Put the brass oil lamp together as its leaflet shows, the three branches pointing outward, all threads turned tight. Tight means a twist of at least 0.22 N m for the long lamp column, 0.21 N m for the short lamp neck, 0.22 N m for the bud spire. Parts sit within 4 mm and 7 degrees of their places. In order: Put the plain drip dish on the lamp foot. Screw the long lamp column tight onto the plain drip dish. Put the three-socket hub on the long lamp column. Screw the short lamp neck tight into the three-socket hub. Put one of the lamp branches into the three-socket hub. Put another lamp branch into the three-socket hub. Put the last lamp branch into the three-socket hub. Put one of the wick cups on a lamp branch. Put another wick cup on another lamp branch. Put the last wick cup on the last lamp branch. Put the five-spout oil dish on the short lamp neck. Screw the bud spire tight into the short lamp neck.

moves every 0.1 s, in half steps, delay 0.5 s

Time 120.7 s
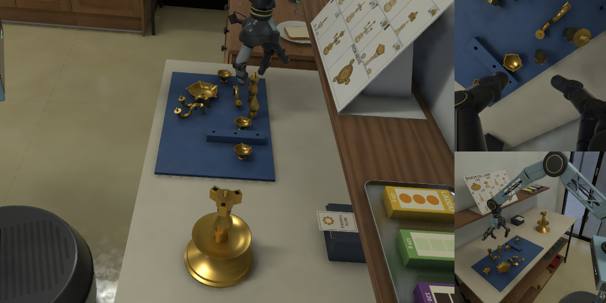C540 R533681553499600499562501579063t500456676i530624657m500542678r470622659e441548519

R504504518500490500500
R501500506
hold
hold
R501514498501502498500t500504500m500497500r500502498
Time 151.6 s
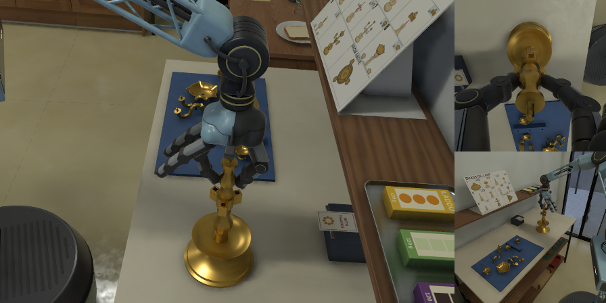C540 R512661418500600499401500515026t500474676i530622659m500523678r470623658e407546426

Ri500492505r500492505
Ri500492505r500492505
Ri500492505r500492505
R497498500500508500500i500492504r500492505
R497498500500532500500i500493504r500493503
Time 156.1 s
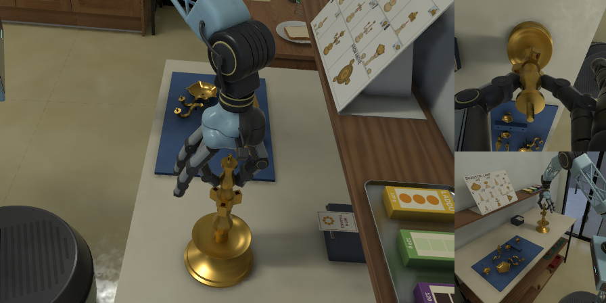C540 R513661418500600500400500506024t500475675i530595676m500523677r470594676e436541489

R497498500500520500500
R497498500500516500500
R497498500500512500500
R497498500500508500500
R497498500500506500500
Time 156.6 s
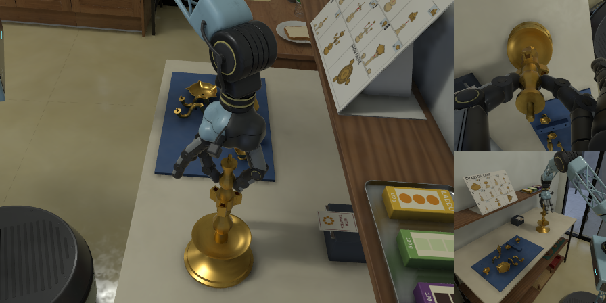C540 R513661418500600499410500544024t500475675i530595676m500523677r470594676e439543493

hold
hold
Rt500521492m500469486
Rt500505499m500492498
Rt500499500m500500501
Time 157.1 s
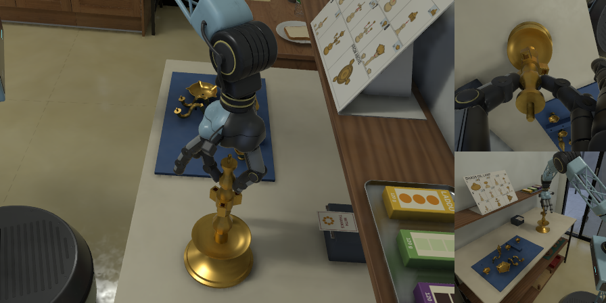C540 R513661418500600499415500553024t500475675i530595676m500523677r470594676e439544494

R497498500m500501500
Rt500500499
R499498502t500500499m500501499
R500484500t500498499m500503499
R500470500t500495500i500512494m500506500r500513494
R500460500t500494500i500519490r500517491
R500456500t500496501i500519489r500517490
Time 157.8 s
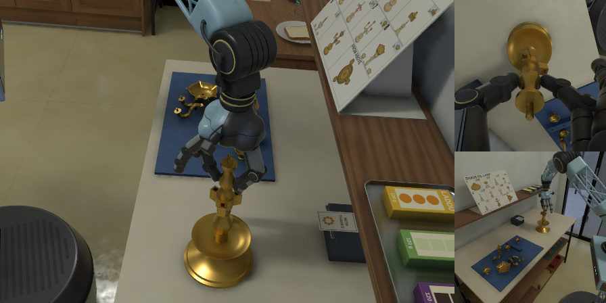C540 R512661418500600499416500554029t500472676i530595676m500525678r470594676e439544494

R500454500i500514490r500516489
R499454502r500514490
R501452508500494500500i500507494r500511492
R502454521502486501500i500506495r500506495
R503484554504462501500e475476507
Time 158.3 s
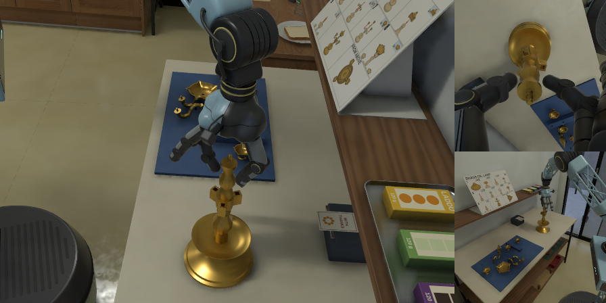C540 R512654418500600499416500554039t500468675i530609670m500530678r470607670e438542495

R506518586506438499500r500501499e476476512
R508536608506426499500i500506495r500502498e477478518
R509538613507422500500
R508540615508420499500
R508540615508422496500i500505496
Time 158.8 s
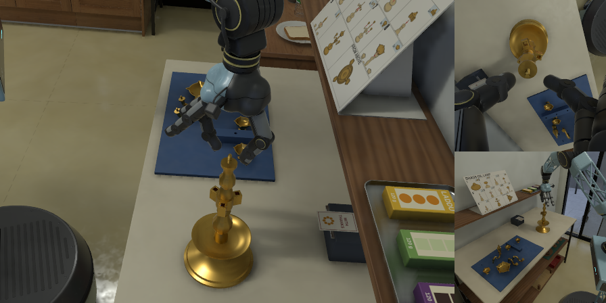C540 R512642421500600500412500547041t500466676i530615665m500530678r470623658e433537496

R508538615509422494500i500505496r500503497
R506538614509422494500i500505496
R508540610509422494500i500504496
R508540610508422493500i500503497
R506540614509422492500
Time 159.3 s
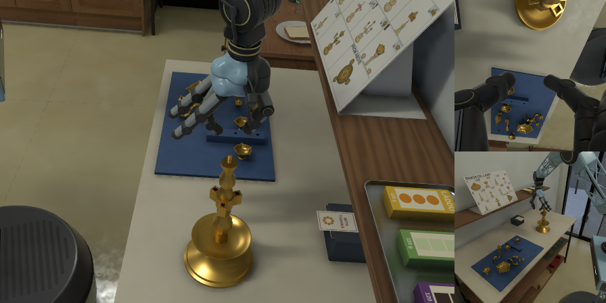C540 R515653453499600506404501472041t500466676i530618663m500530678r470623659e427531501

R506540614509422492500
R509540613510422490500
R509540613511422488500
R507540612511422488500
R507538612509422487500
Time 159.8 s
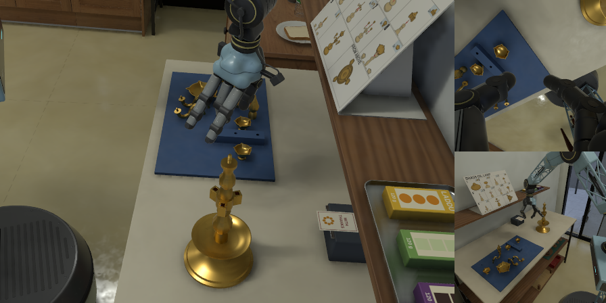C540 R517664484498599512448509415041t500466676i530624657m500530678r470622659e427531504

R509540613511422485500
R509540613511424485500
R507540612509424484500
R506540614510424483500
R506540614511424481500e534536495
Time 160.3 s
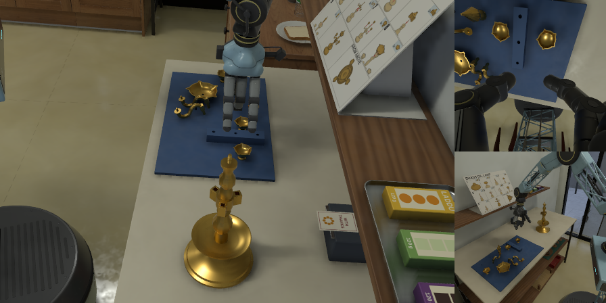C540 R520675514497598518520518404041t500466676i530624657m500530678r470622659e431535505

R508540610511424481500
R510540609511426481500
R508538608511430481500
R506532594510438483500
R506526574506450485500
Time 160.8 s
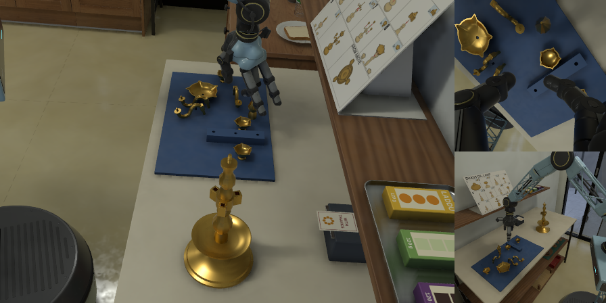C540 R522685542497597523576517438041t500466676i530624657m500530678r470622659e437541507

R505520551505466489500
R502512534505478494500
R502506514504490495500
hold
R498500499
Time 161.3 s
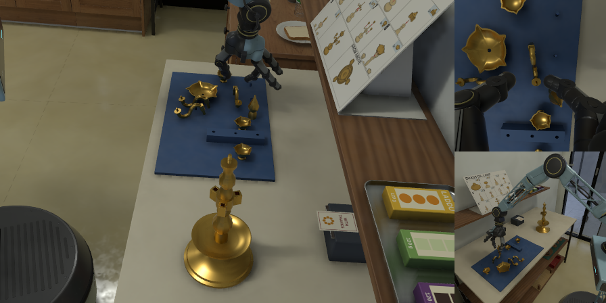C540 R524695571496596528600504502041t500466676i530624657m500530678r470622659e448555510

hold
R500502500t500502500m500499500r500502498
R499514504t500506500m500496500
R497528510t500508498i500498502m500489497r500501499
R497546515t500501500i500501500m500500501r500503497
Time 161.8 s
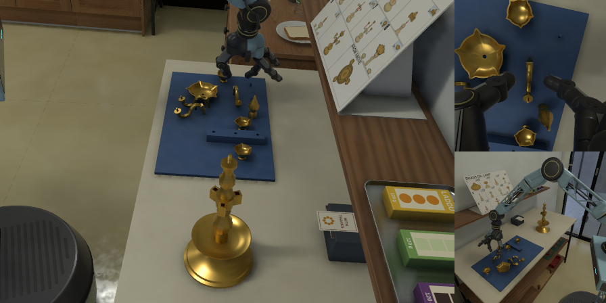C540 R524696575496595530599500513041t500466676i530624657m500530678r470622659e449558510

R497554518t500501500m500500501
R498548516t500510498i500498502m500488497r500502499
R499538512t500501500i500499500m500499500r500504497
R498526509m500502500
R497522508i500502498m500507502
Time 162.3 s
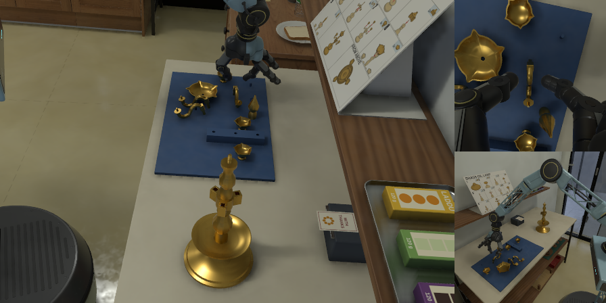C540 R524702577496595530599500512029t500472675i530624657m500524677r470621660e451561512

R499512504i500505496
Ri500505496
Rr500502498
hold
Rt500501500m500499500
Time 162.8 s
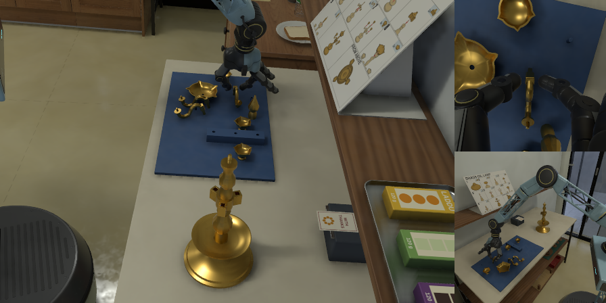C540 R524712580496595530599500512028t500473675i530620661m500525677r470623658e455567515

Rt500504500m500495500r500502498
hold
Rt500504500m500495500
Rt500504500m500495500
Rt500504500m500495500
Rt500504500m500495500
